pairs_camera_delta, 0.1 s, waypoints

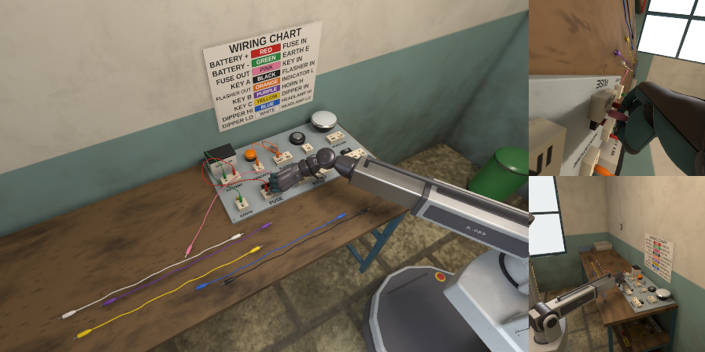R 24 24 1010, -69 0 72, -55 65 -52, 0, tips 12 47 101, 20 50 101, 7 32 68, -7 28 65, -16 31 57. Base. Camera 841, -3 -65 -76

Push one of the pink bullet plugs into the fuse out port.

position x=+3 y=+4 z=+3 rotation rx=+0.8 ry=-0.7 rz=+0.2 thumb thumb_x=+10 thumb_y=+21 thumb_z=-18 index index_x=+6 index_y=-20 index_z=-21 middle middle_x=+0 middle_y=+0 middle_z=+2 ring ring_x=+0 ring_y=+0 ring_z=-2 little little_x=+0 little_y=+0 little_z=+1 | base forward=+0 left=+0 turn_left=+0.0
